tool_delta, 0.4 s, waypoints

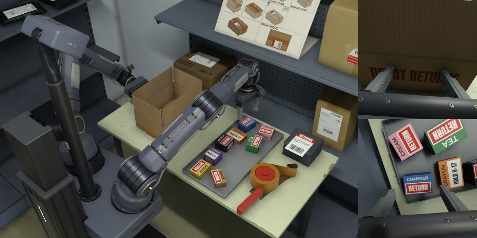R 240 1131 1317, 6 99 -8, -77 0 -64, 85. L -192 1141 1463, 74 24 -63, -65 1 -76, 90. Base. Camera 1218, -3 66 75, 100 5 0

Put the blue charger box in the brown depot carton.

R495499545 L500500500500500500500 B500500500
